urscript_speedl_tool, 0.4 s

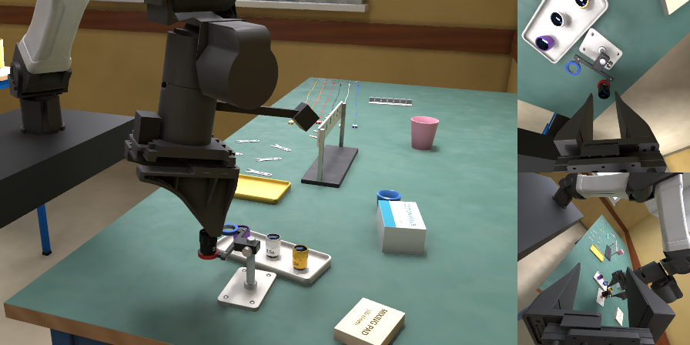R -269 124 466, 33 16 93, 71 -69 -13, 75. L -48 260 545, -15 99 -8, 39 -1 -92, 36. Camera 360, 1 35 94, 100 -2 0

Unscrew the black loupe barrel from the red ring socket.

speedl(in_tool([0.000, 0.000, 0.000, 0.00, 0.00, 0.00]), a=5) # right
rq_move(0) # right
speedl(in_tool([0.007, -0.004, 0.042, 0.03, -0.02, -0.01]), a=5) # left
rq_move(133) # left
